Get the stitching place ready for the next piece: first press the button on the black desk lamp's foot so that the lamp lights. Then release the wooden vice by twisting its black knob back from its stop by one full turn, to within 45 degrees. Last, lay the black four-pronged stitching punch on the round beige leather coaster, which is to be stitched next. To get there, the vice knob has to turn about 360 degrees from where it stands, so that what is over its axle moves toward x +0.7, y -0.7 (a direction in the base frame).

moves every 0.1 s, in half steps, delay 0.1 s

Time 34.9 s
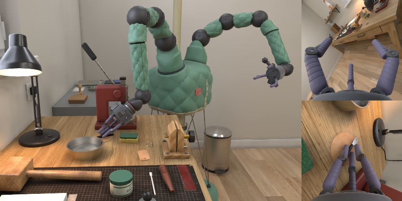C516 R448619527428559462448419473019e486497567 L650573607424507436439525575102e664497686

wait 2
R503490505
R507476508500500500512
R518448511
R528418517500500500538
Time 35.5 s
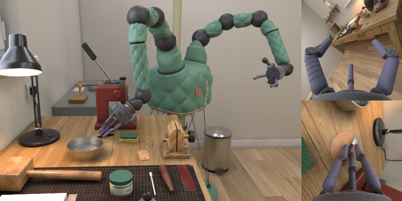C516 R448617527429559463448419473020e486495568 L650573606424507436439525575102e664497686

R544394526
R557384532500500500540
R563390535500500500540
R563404535500500500537
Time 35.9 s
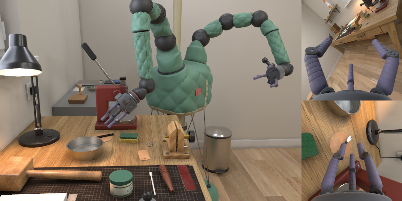C516 R455602531429559462448419472053e492479574 L650573607424507436439525575102e664497686

R552430531
R538452522
R522474515
hold
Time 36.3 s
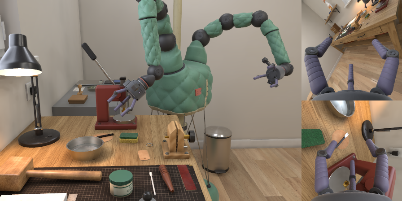C516 R463592535429559462448419472080e496471579 L650573607424507436439525575102e664497686

hold
hold
R499496503
hold
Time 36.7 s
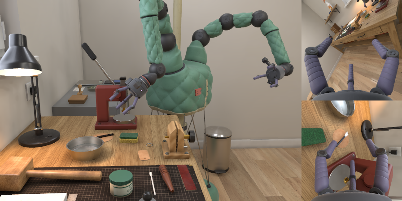C516 R464591536429559463448419472080e496471580 L650573607424507436439525575102e664497686

hold
hold
hold
hold
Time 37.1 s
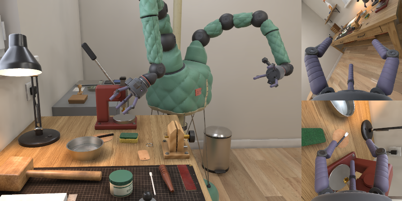C516 R464591536429559463448419472080e496471580 L650573607424507436439525575102e664497686

hold
hold
hold
hold
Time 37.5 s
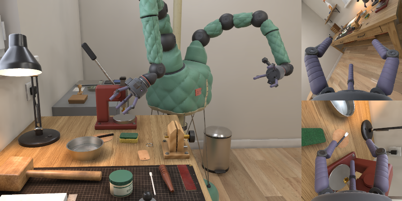C516 R464591536429559463448419472080e496471580 L650573607424507436439525575102e664497686

done
